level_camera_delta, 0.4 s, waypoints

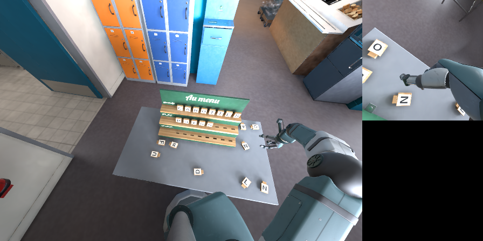R 526 749 293, -58 80 17, 76 60 -23, 0, tips 66 33 115, 20 42 64, 4 52 124. Base. Head 70 58. Camera 828, 0 84 54, 100 0 0

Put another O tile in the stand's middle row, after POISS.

R500500500500500500500t500500500i501500500m500500500 B594508598 E500500
